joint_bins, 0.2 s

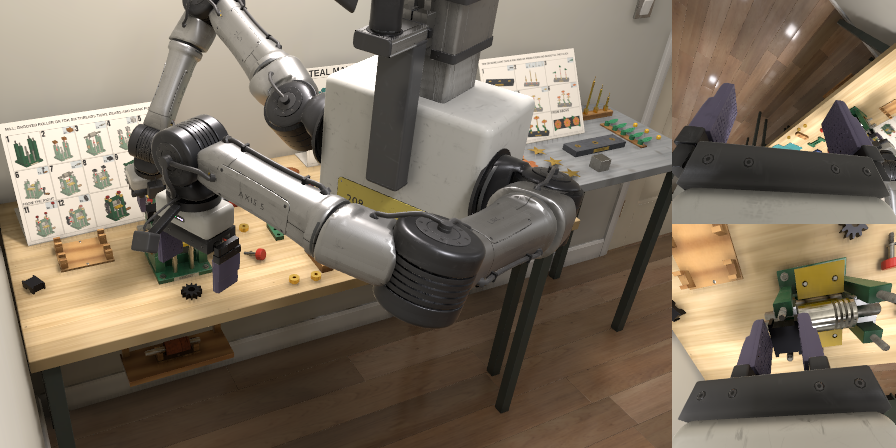R joints 47 121 -103 125 -121 47 138, 80 -620 184, -13 -25 -96, -89 45 0, 31. L joints 103 5 -84 93 103 -96 89, 440 -87 463, 0 0 -100, 0 -100 0, 94. Torso joints 628. Base. Camera 982 498 1043, -70 -47 -54, -59 80 7

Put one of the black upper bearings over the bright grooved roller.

128 126 126 126 126 126 128 55 128 128 128 128 128 128 128 255 128 128 128 128
